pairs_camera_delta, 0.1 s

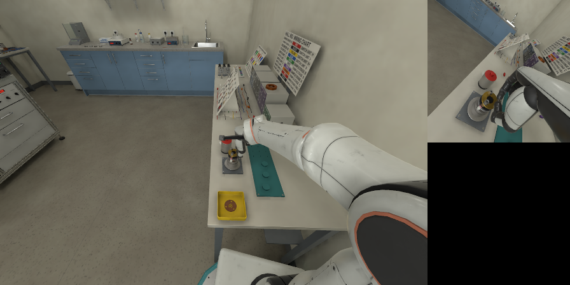R 124 43 780, 0 70 72, 3 -72 70, 0, tips 25 51 154, 26 79 157, 9 64 89, -15 60 79, -31 59 72. Camera 682, 0 -73 -68

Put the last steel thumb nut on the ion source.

position x=+0 y=+0 z=+2 rotation rx=+0.0 ry=+0.0 rz=+0.1 thumb thumb_x=+1 thumb_y=+6 thumb_z=-3 index index_x=+1 index_y=-7 index_z=-3 middle middle_x=+0 middle_y=+0 middle_z=+0 ring ring_x=+1 ring_y=+0 ring_z=+0 little little_x=+1 little_y=+0 little_z=+0
